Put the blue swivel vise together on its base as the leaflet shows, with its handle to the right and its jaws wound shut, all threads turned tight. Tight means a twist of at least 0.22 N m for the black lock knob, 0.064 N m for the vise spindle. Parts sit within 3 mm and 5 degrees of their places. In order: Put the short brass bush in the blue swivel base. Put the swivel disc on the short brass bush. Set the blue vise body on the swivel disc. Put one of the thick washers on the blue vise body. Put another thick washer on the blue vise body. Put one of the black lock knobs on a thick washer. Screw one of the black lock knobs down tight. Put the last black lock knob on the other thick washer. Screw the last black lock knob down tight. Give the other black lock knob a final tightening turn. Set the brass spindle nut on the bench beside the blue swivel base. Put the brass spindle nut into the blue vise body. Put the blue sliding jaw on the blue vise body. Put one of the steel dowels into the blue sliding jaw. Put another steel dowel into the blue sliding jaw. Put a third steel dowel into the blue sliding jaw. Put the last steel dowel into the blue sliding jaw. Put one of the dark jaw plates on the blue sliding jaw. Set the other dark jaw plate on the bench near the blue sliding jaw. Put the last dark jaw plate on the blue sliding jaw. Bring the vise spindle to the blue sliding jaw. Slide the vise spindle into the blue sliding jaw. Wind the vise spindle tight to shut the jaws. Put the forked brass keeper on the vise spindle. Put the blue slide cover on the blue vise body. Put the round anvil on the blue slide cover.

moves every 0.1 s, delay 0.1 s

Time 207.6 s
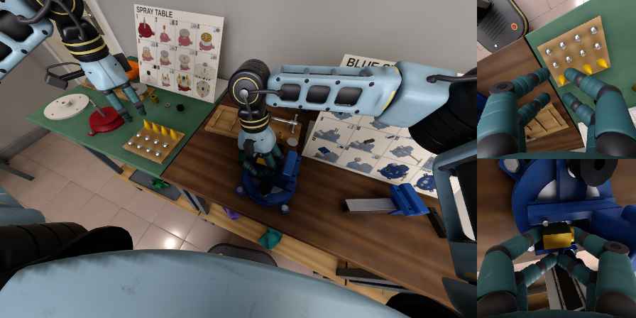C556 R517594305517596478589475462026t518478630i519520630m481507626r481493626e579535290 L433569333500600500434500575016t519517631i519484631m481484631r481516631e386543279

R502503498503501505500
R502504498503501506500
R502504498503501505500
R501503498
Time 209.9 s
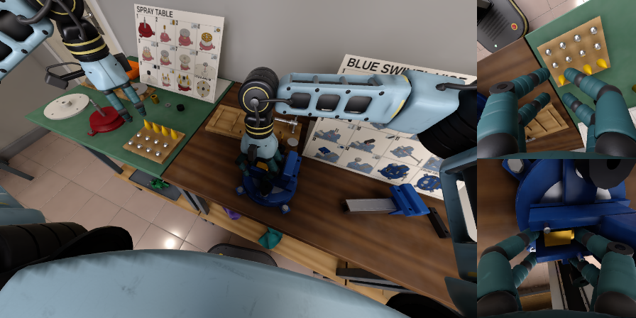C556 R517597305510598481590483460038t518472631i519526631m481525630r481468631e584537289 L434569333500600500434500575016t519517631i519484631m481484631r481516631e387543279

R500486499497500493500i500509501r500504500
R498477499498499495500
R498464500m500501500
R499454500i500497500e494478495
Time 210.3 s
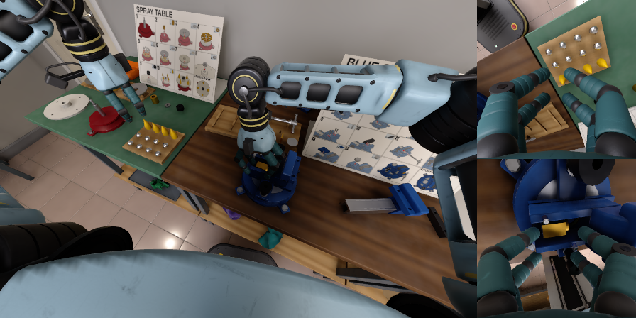C556 R517591305517596478589475462046t518472631i519535631m481527631r481472631e579535290 L433569333500600500434500575016t519517631i519484631m481484631r481516631e387543279

R502446499499498500500i500493500e495465489
R508444497499495501500t500493500i500500499m500508500r500493500e500457483
R524456493499486504500t500481500i500514499m500519500r500481500e519468480
R541473489499477507500t500478500i500520500m500523500r500478500e538482477
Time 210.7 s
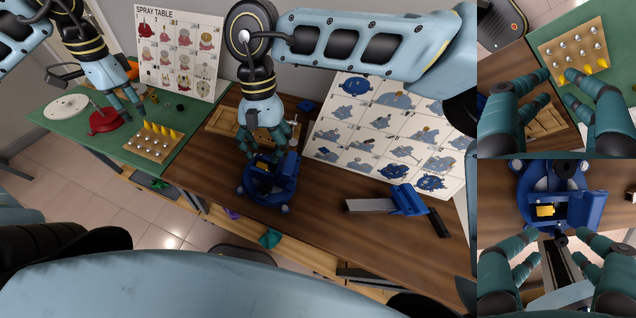C556 R518572305518596478591475466047t518469631i519532631m481530631r481470631e578523286 L433569333500600500434500575016t519517631i519484631m481484631r481516631e387543279

R554491487498470509500e551495475
R559503487498467510500t500492500e556507473
R559511486498466509500e556517472
R558514486499465508500e554523469
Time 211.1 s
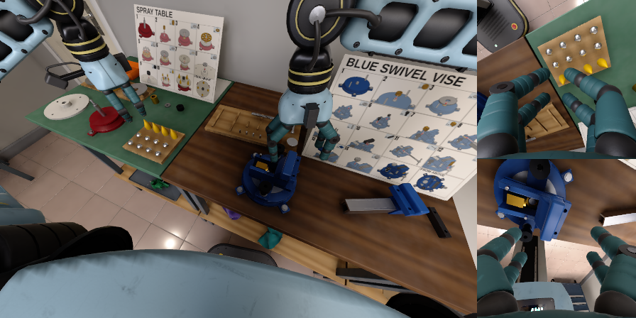C556 R537569301513597482599487501084t518450631i519550632m481550631r481450631e595519277 L433569333500600500434500575016t519517631i519484631m481484631r481516631e386543280

R558514486500465508500r500499500
R558514486500465508500
R559514486500465507500
R559514486500465506500
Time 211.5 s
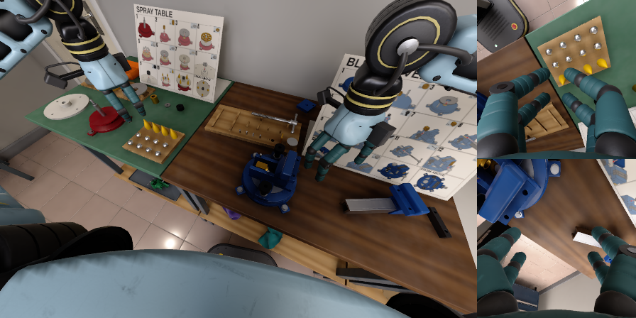C556 R555573297510599487592496539085t518449631i519551631m481551631r481450631e614528265 L433569333500600500434500575016t519517631i519484631m481484631r481516631e386543280

R559514486501465506500
R558514486501466505500
R558515486502466505500
R558515486502465504500
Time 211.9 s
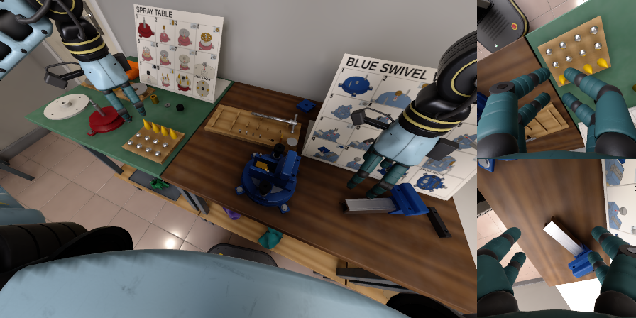C556 R578578293505600492563503578086t518449631i519551631m481551631r481449631e627538246 L433569333500600500434500575016t519517631i519484631m481484631r481516631e386543280

R558514486502465504500
R558514486502465503500
R556513487503466503500
R551514488503469502500
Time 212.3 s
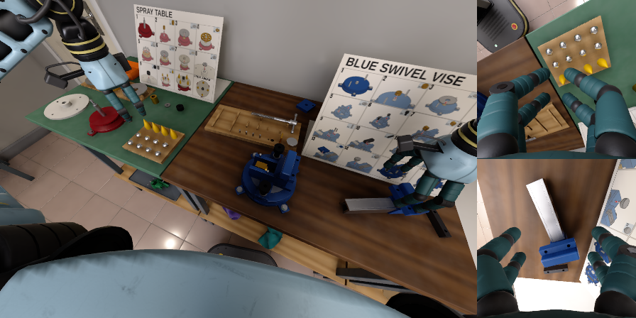C556 R599583288501600497524503597086t518449631i519551631m481551631r481449631e631546226 L433569333500600500434500575016t519517631i519484631m481484631r481516631e386543280

R537515491502478501500
R523516493501486500500
R511512497
R504506498
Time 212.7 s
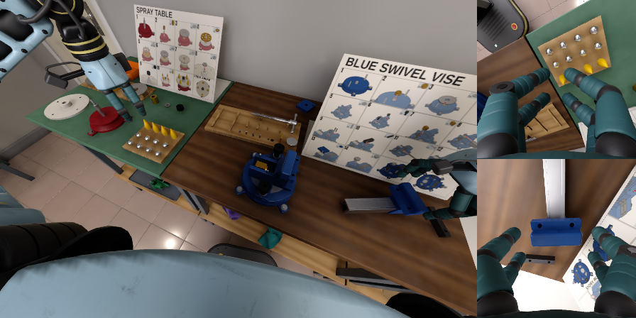C556 R611589286499600500498500600086t518449631i519551631m481551631r481449631e630550214 L433569333500600500434500575016t519517631i519484631m481484631r481516631e386543280

hold
hold
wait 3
R499500500
hold
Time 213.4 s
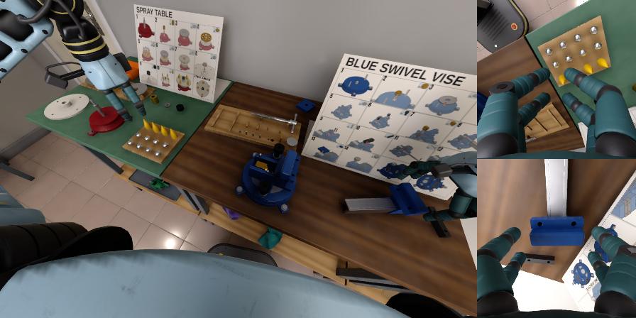C556 R612590286500600500497500600086t518449631i519551631m481551631r481449631e630550213 L433569333500600500434500575016t519517631i519484631m481484631r481516631e386543280

hold
hold
R500509500
R499519500
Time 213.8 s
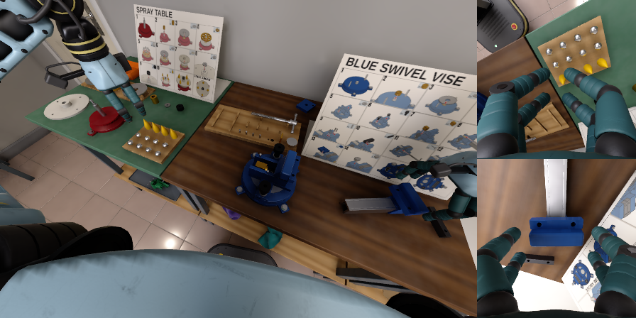C556 R612590286500600500497500600086t518449631i519551631m481551631r481449631e630550213 L433569333500600500434500575016t519517631i519484631m481484631r481516631e386543280

R499528499
R500531499
R500529499
R500524499
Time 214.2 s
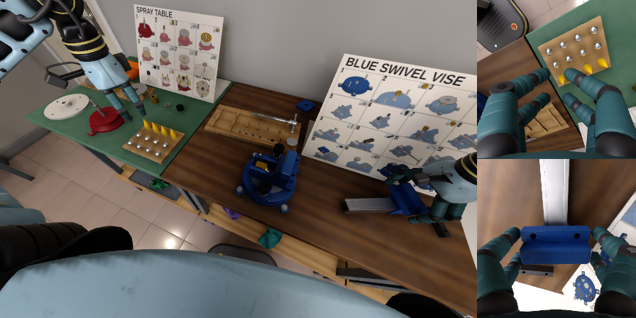C556 R611599286500600499497501600086t518449631i519551631m481551631r481449631e629551212 L433569333500600500434500575016t519517631i519484631m481484631r481516631e386543280

R499514499501499500500
R499506499
hold
Rt500504500i500496500m500495500r500504500
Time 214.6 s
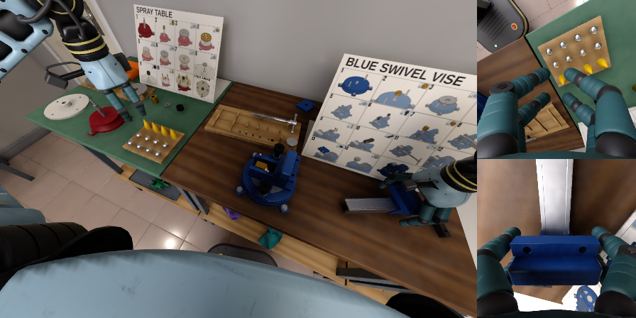C556 R611605286500600500496500600086t518449631i519551631m481551631r481449631e629551212 L433569333500600500434500575016t519517631i519484631m481484631r481516631e386543280

hold
Rt500504500m500495500r500504500
Rt500504500i500496500m500495500r500505500
Rt500505500i500496500m500495500r500505500
Rm500495500
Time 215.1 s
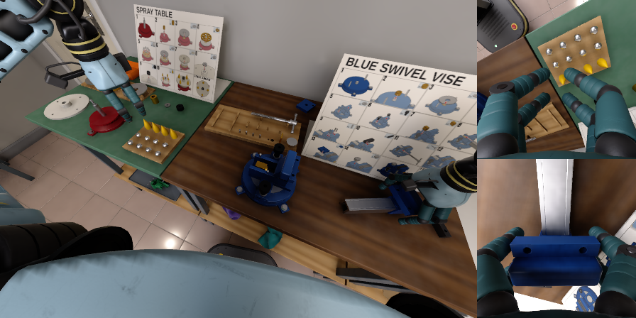C556 R611605286500600500496500600077t518454631i519547631m481546631r481453631e629551211 L433569333500600500434500575016t519517631i519484631m481484631r481516631e386543280

Rt500505500i500496500m500495500r500505500
Rt500505500i500496500m500495500r500505500
Rt500505500i500496500m500495500r500505500
Rt500499500i500496500m500495500r500505500
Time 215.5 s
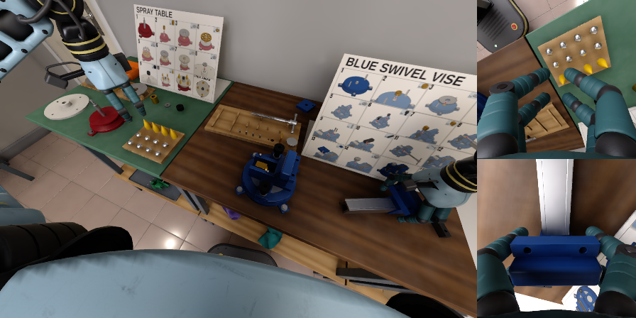C556 R611605286500600500496500600068t518459631i519543631m481541631r481459631e629551211 L433569333500600500434500575016t519517631i519484631m481484631r481516631e386543280

Ri500496500m500495500r500505500
Ri500496500m500495500r500505500
Ri500501500m500495500r500505500
Rm500495500r500505500
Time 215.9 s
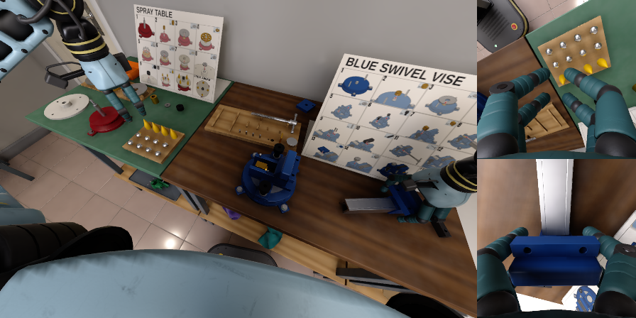C556 R611605286500600500496500600065t518458631i519540631m481536631r481463631e629551212 L433569333500600500434500575016t519517631i519484631m481484631r481516631e386543280

Rm500495500r500505500
Rm500495500r500505500
Rm500495500r500505500
Rm500495500r500505500
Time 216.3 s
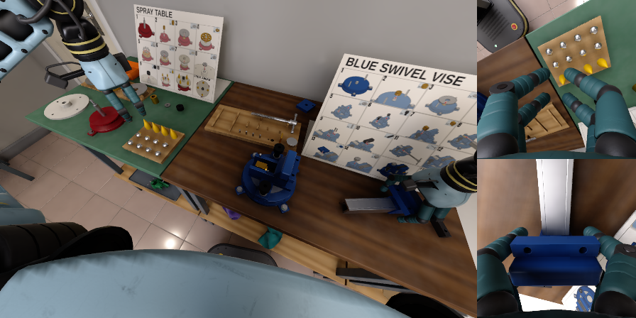C556 R611605286500600500496500600067t518458631i519541631m481530631r481469631e629551211 L433569333500600500434500575016t519517631i519484631m481484631r481516631e386543280

Rm500495500r500505500
Rm500495500r500501500
Rt500501500i500499500m500498500r500502500
Rt500512499i500482498m500483495r500518495
Rt500523496i500466492m500468486r500533486
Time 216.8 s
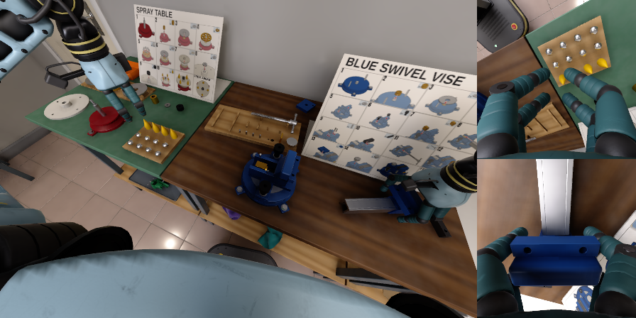C556 R611605286500600500496500600067t518458631i519541631m481526632r481472632e629551211 L433569333500600500434500575016t519517631i519484631m481484631r481516631e386543280

Rt500530493i500457485m500459478r500542478
R500499499t500526494i500461486m500460478
Ri500462487
Rm500461479r500540479
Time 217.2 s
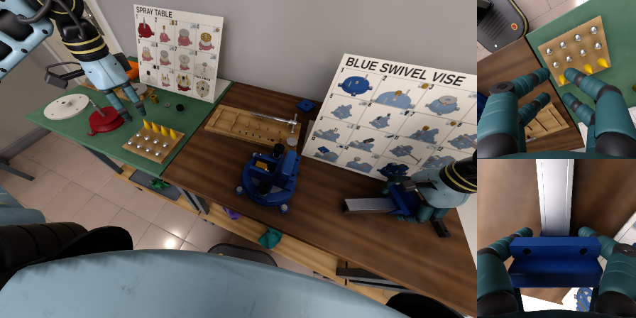C556 R611606286500600500496500600054t518464630i519534630m481524631r481475631e629551211 L433569333500600500434500575016t519517631i519484631m481484631r481516631e386543280

hold
hold
R498489499500501501500
R493481499500503501500
R480474499500507501500
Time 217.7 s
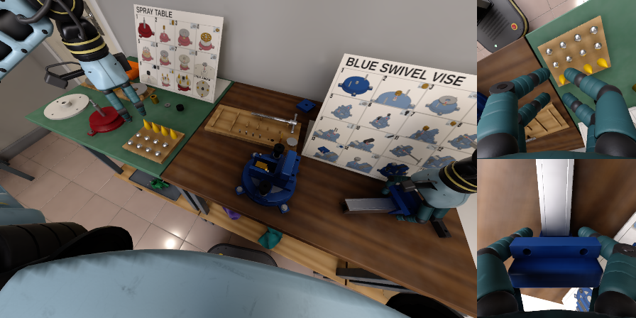C556 R611605286501600500496500600054t518464630i519534630m481524631r481475631e629551211 L433569333500600500434500575016t519517631i519484631m481484631r481516631e386543280

R465473498500511501500
R455470498500515501500
R451473499500516501500
R450476499500517501500m500460478
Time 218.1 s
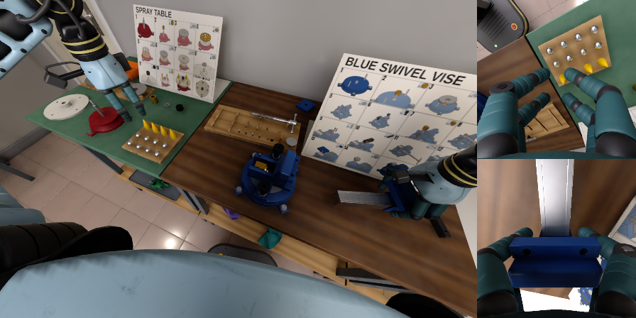C556 R601598286501600500509500600054t518464630i519534630m481524631r481475631e630550215 L433569333500600500434500575016t519517631i519484631m481484631r481516631e386543280

R451480498500517501500
R451481498500517501500e500489534
R454483498501515501500e498486535
R462489500501511501500e497488531
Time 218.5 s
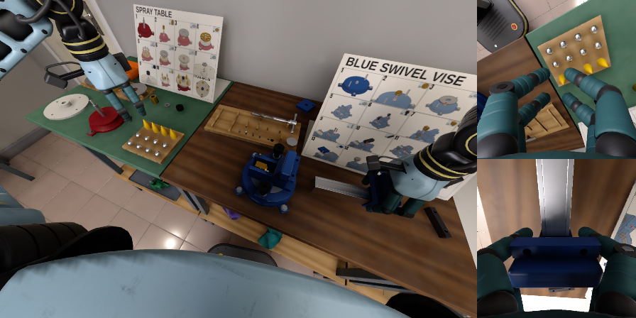C556 R584591285502600500530500595054t518464630i519534630m481524631r481475631e630547227 L433569333500600500434500575016t519517631i519484631m481484631r481516631e386543280

R472496501500507502500e497491523
R484499501
R493498500
hold
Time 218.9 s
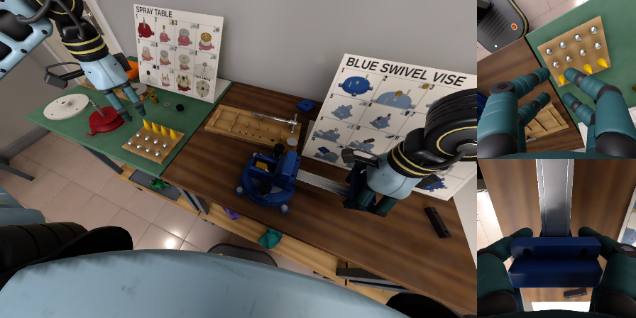C556 R573590285502600499540500592054t518464630i519534630m481524631r481475631e630544236 L433569333500600500434500575016t519517631i519484631m481484631r481516631e386543279

hold
hold
R499496499
R498497500
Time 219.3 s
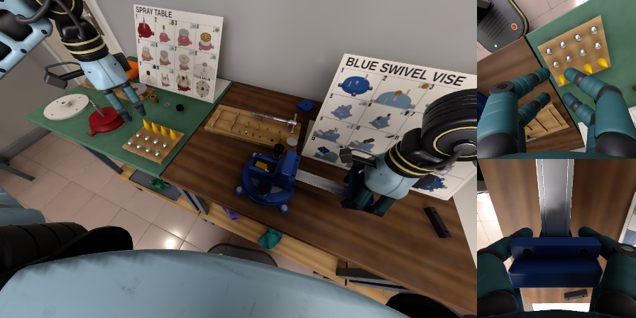C556 R572591286501600499540500592054t518464630i519534630m481524631r481475631e629544236 L433569333500600500434500575016t519517631i519484631m481484631r481516631e386543280

R497499500501500501500
R496500500
R496500500m500461479
R496499500501499501500
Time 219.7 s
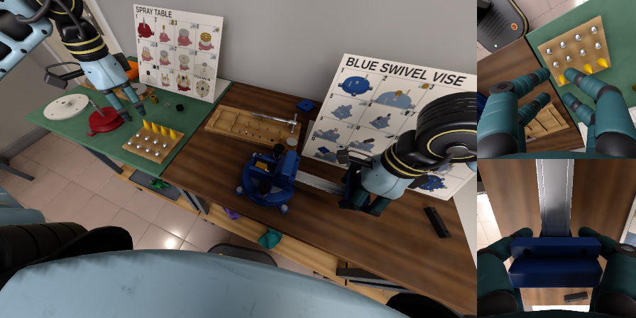C556 R572592286501600499540500592054t518464630i519534630m481524631r481475631e629544237 L433569333500600500434500575016t519517631i519484631m481484631r481516631e386543279

R496499500
R496498500
R496497500
R495495501
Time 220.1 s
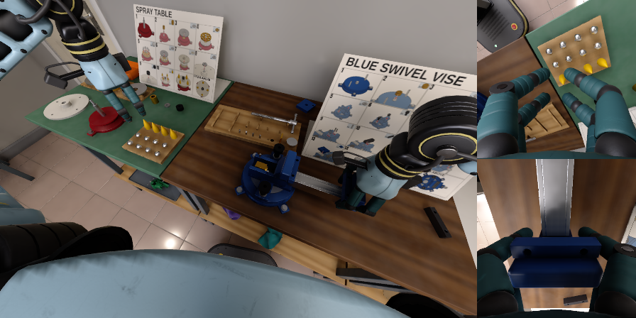C556 R570593287501600500539500592054t518464630i519534630m481524631r481475631e629544238 L433569333500600500434500575016t519517631i519484631m481484631r481516631e386543279

R495495501
R494495501
R494495501
R494495501501500502500
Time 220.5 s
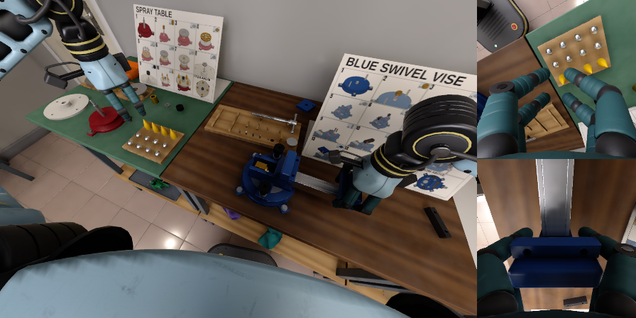C556 R569594287501600500539500592054t518464630i519534630m481524631r481475631e629544240 L433569333500600500434500575016t519517631i519484631m481484631r481516631e386543279

R495495501
R496495500
hold
R499495499
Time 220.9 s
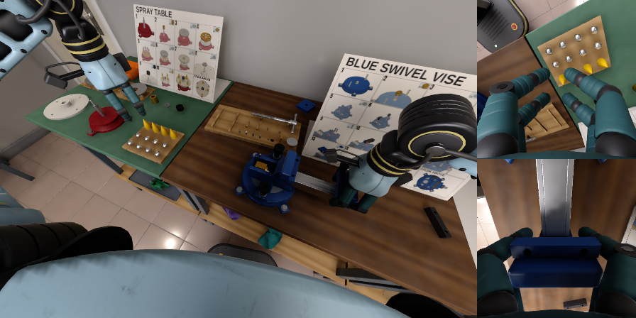C556 R567594288500600500539500592054t518464630i519534630m481524631r481475631e628544242 L433569333500600500434500575016t519517631i519484631m481484631r481516631e386543279

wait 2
R492495502
R485495505
R478495508
R476495509
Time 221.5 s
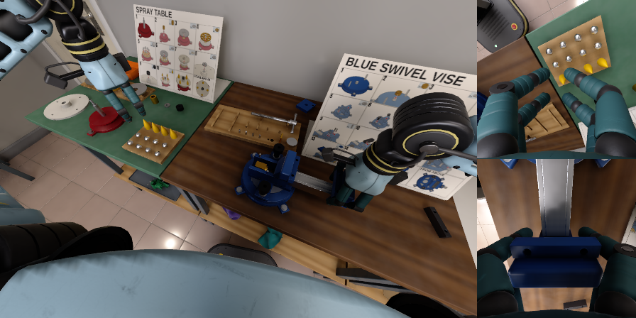C556 R565594289500600500539500592054t518464630i519534630m481524631r481475631e627543245 L433569333500600500434500575016t519517631i519484631m481484631r481516631e386543280

R478495508501500502500m500460478r500541478
R481495507
R485495505
R487495504t500524495m500461479r500540479
